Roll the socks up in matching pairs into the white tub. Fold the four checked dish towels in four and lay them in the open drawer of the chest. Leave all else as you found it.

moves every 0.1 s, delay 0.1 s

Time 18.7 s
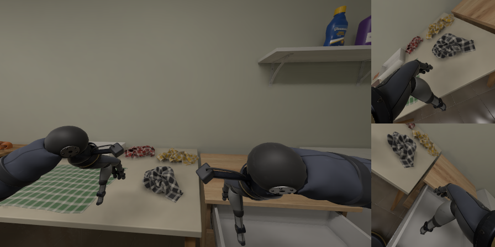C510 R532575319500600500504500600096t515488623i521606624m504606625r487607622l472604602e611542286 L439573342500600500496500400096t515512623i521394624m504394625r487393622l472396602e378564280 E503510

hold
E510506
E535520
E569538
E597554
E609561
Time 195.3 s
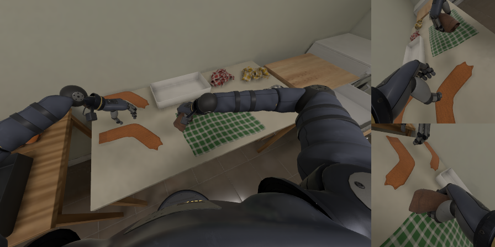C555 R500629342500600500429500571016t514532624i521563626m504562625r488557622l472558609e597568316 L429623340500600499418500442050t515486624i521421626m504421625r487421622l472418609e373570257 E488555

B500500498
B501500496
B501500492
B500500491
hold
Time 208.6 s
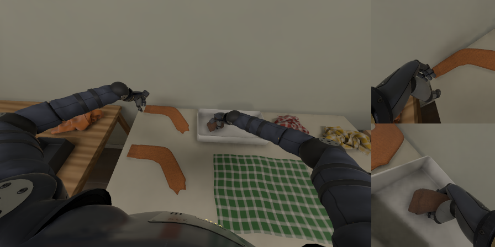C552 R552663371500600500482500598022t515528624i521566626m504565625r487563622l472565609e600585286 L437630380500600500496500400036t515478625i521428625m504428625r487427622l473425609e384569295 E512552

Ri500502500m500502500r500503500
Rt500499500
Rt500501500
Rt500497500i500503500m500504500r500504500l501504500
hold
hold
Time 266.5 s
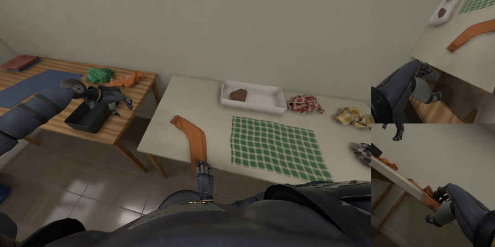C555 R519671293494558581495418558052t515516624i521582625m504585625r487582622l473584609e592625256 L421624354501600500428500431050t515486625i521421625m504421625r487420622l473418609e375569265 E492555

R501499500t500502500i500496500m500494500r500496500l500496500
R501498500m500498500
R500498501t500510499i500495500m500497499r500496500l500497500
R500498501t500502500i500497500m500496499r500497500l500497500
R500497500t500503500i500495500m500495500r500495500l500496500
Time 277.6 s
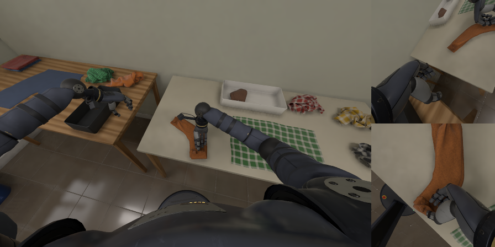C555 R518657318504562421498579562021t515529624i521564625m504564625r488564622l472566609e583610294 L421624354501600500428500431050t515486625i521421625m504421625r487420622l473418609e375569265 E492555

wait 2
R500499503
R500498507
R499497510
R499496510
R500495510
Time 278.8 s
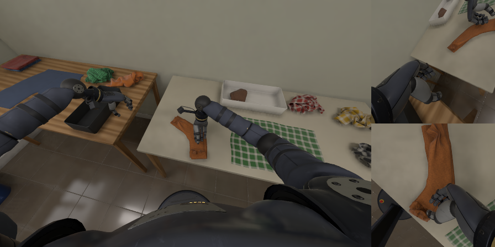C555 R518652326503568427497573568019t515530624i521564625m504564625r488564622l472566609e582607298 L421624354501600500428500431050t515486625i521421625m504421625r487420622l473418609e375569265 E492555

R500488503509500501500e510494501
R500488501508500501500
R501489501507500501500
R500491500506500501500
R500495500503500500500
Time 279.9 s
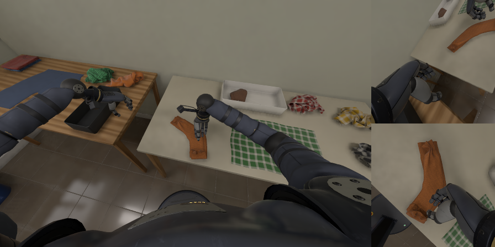C555 R518645327503580440496560580019t515530624i521564625m504564625r488564622l472566609e587605297 L421624353501600500428500431050t515486625i521421625m504421625r487420622l473418609e375569265 E492555

R501498490510500501500t500497500i500503500m500503500r500503500l500503500
R501498490511501501500r500502500
R500498490512501500500t500496500i500504500m500504500r500503500l500504500
R500498489513501500500
R500499487514500500500t500496500i500504500m500504500r500504500l500504500
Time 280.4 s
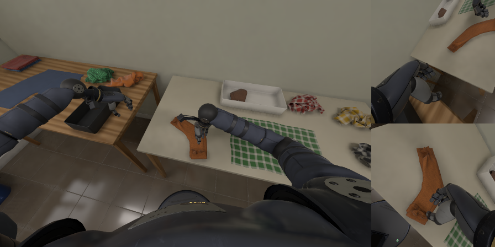C555 R518645323501591458497542591027t515526624i521568625m504568625r488568622l472570609e593606293 L421624354501600500428500431050t515486625i521421625m504421625r487420622l473418609e375569265 E492555

R501499487516500500500t500497500
R501500486517501500500t500496500i500503500m500503500r500504500l500503500
R500501485518501501500
R500503484518500500500t500497500i500503500m500503500r500503500l500503500
R501506484518500500500i500502500
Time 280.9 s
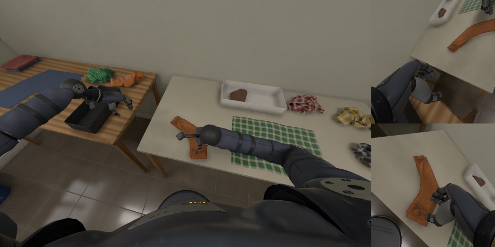C555 R518645316500600491498509600037t515521624i521573625m504573625r487574622l472575609e598609284 L421624354501600500428500431050t515486625i521421625m504421625r487420622l473418609e375569265 E492555

R501509484518501500500t500497500i500502500m500503500r500502500l500503500
R501511484518501500500e504508483
R500511485517500501500t500498500i500502500m500502500r500502500l501502500
R500512489516500501500
R500513491516501500500t500498500i500502500m500502500r500502500l500502500
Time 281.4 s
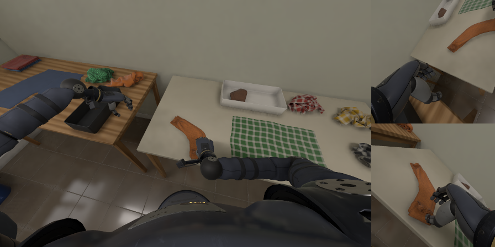C555 R519650309499597523498477597044t515518624i521576625m504576625r487576622l472579609e601613274 L421624354501600500428500431050t515486625i521421625m504421625r487420622l473418609e375569265 E492555

R500513494514501500500m500501500
R500512496511500500500i500501500m500501500
R500512498507500500500
R500513499504500500500i500501500r500501500
R500513500503500500500e499501500
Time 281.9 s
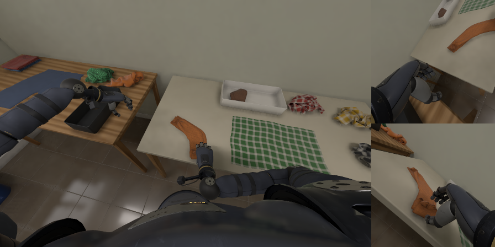C555 R519656307500591542499458591047t514516624i521577625m504578625r487578622l472580609e600616270 L421623354501600500428500431050t515486625i521421625m504421625r487420622l473418609e375569265 E492555

R500512500
R500507500501500500500
hold
hold
R501501500497500500500t501501500m500499500r500497500l500497500
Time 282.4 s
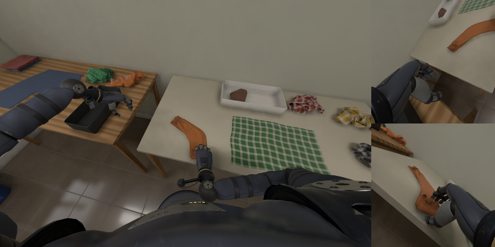C555 R519660308500589545499455589047t514516624i521578625m504578625r487579622l472580609e599617269 L421624354501600500428500431050t515486625i521421625m504421625r487420622l473418609e375569265 E492555

R501502501494500500500t501506500i500497500m500498500r500494500l500494500
R500502501493500500500t500502500r500498500l500498500
R500502501494500500500t500507500i500496500m500498500r500496500l500496500
R500502502494500500500t500500501i500498500m500498500r500501500l500501500
R500502502493500500500t500506499i500497499m500498499r500495500l500496500
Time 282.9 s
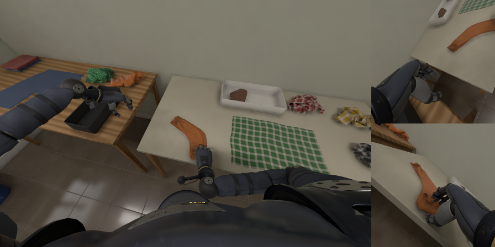C555 R519661308500593537499463593041t515520624i521575625m504576625r487575622l472576609e600616270 L421624354501600500428500431050t515486625i521421625m504421625r487420622l473418609e375569265 E492555

R500501501493500500500t501513497i500493499m500495499r500495500l500496500
R500501501494500500500t502520495i499489498m500493498l500495500
R500501501498500500500t502525492i499486497m500492498r500497500
R500500501502500500500t502520493i499488497m500492498r500497500l501496500
R500500500504500500500t501510497i500492499m500494500r500495500l501495500
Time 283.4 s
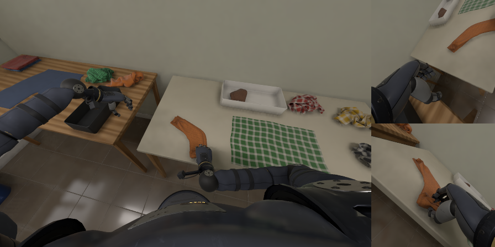C555 R519662308500596527499473596011t517540620i520564623m504568624r487569622l472571609e600615271 L421624354501600500428500431050t515486625i521421625m504421625r487420622l473418609e375569265 E492555

R500500501504500500500t500504499i500494499r500495500l500495500
R500501502503500500500t500503500i500494499m500496500r500495500l500496500
R500501502503500500500t500502500r500496500l500496500
R500500502504500500500t500502500i500495499m500497500r500497500
R500500501504500500500t500505499i500494499m500497500r500497500l500497500
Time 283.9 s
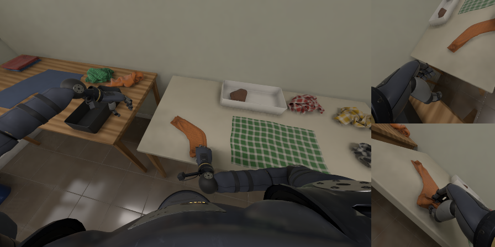C555 R519662309500594533499467594005t516542620i520561624m504563624r487562622l472564609e600616270 L421624354501600500428500431050t515486625i521421625m504421625r487420622l473418609e375569265 E492555

R500500501505500500500t501507498i500494499m500497500
R500501501506500500500t501511496i500492498m500496499r500498500l500498500e499500501
R500501501506500500500t501514494i500489497m501494498r500498500l500498500
R500501501506500500500t502517493i500487496m501493498r500498500l500498500
R501501500507500500500t502520491i499485495m501493498r500498500
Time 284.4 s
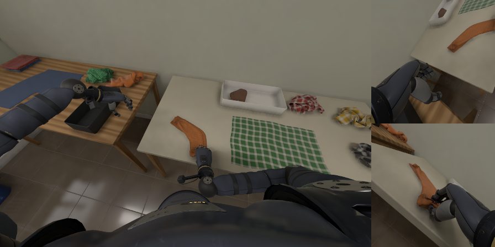C555 R519662310500591542499458591003t516542621i521561625m504561624r487559622l472560609e599616270 L421624354501600500428500431050t515486625i521421625m504421625r487420622l473418609e375569265 E492555

R501501500507500500500t503524487i499483493m500491496r500497499l500498500
R500501500506500500500t503525487i499481493m500490496l500498500
R500501500506500500500t503526486i499480492
R500501500507500500500t503527485i498479492m500489496r500498500l500499500
R500501500507500500500t503528484i498478491m500488495r500497500l500499500
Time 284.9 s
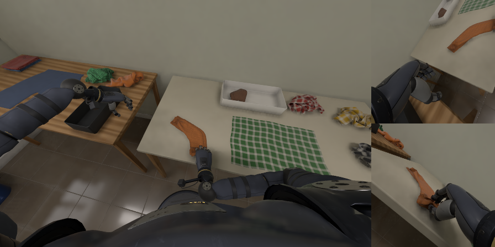C555 R519663311500585553499447585002t517544621i522561625m504560625r487557622l472558609e598617269 L421624354501600500428500431050t515486625i521421625m504421625r487420622l473418609e375569265 E492555

R500500499506500500500i500477491l500499500
R500500499506500500500t504528484i501476490l500498500
hold
Rt502530483i493478491m502488495r500498500
hold
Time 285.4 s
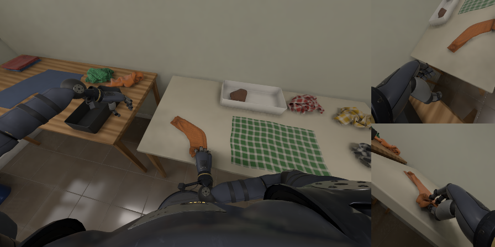C555 R519663311500579562499438579000t518544621i528559625m503559625r487555622l472556609e597619267 L421624354501600500428500431050t515486625i521421625m504421625r487420622l473418609e375569265 E492555

Rt503530483m501487495r500498500l500499500
Ri503477490
hold
Ri503476490r501499499
Rt503530483m502488494l500499500
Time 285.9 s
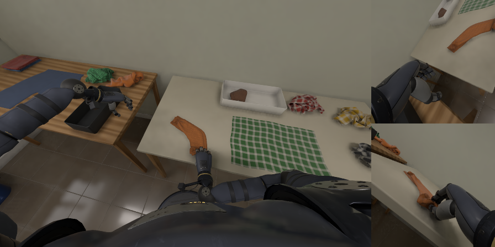C555 R519663311500579562499438579000t517545621i522560626m503558626r487553622l472554609e597619267 L421624354501600500428500431050t515486625i521421625m504421625r487420622l473418609e375569265 E492555

Rr500499500
Ri502475490
hold
Rm501488494
Rt503531482i499475489r500499500
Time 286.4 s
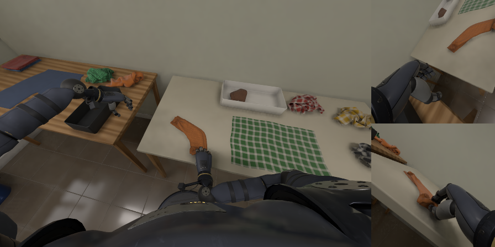C555 R519663311500579562499438579000t517545622i521560626m504558626r487552622l472553609e597619267 L421624354501600500428500431050t515486625i521421625m504421625r487420622l473418609e375569265 E492555

Rt503531482m501487494
R500497501497500500500l500499500
R500493502493500500500
R500491502492500500500
R500491502492500500500
